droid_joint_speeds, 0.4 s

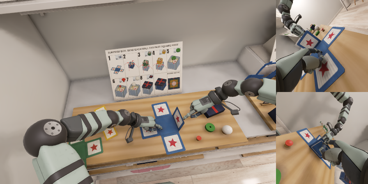R joints 116 49 51 101 25 -42 -115, 459 -143 94, -2 19 -98, -8 98 19, 0, tips 28 65 80, 25 99 99, 5 33 53, -8 31 49. L joints 113 33 35 106 0 -19 -97, 449 67 20, 1 -15 -99, -8 99 -15, 0, tips 28 -65 79, 24 -93 102, 4 -34 53, -9 -32 50. Torso joints 688. Base. Camera 165 133 715, 61 -4 -79, -12 -99 -5

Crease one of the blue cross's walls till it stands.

[0.02, -0.49, 0.03, 0.07, 0.13, 0.43, 0.30, 1.00, 0.000, 0.000, 0.000, 0.000, -0.011, 0.004, 0.000, 0.000, 0.000, 0.000, 0.000, 0.000, 0.00, 0.00, 0.00, 0.00, 0.00, 0.00, 0.00, 1.00, 0.000, 0.000, 0.000, 0.001, 0.002, 0.000, 0.000, 0.000, 0.000, 0.000, 0.000, 0.000, 0.000, 0.000, 0.000, 0.000]
